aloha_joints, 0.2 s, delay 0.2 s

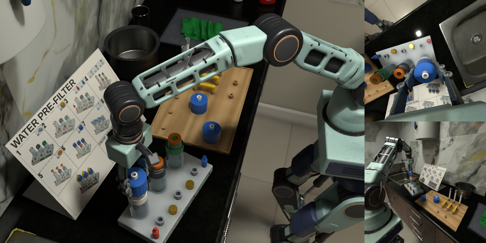R joints -26 51 13 52 -10 78 -122, 585 335 198, 0 0 -100, 37 93 0, 58. Torso joints 405. Base. Camera 370 883 1082, 11 -65 -75, -98 -17 0
[-0.447, 0.889, 0.221, 0.915, -0.180, 1.355, -2.138, 0.42, 0.405, 0.000, 0.000, 0.000]

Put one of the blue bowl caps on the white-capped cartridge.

[-0.436, 0.904, 0.224, 0.964, -0.179, 1.289, -2.138, 0.36, 0.405, 0.000, 0.000, 0.000]
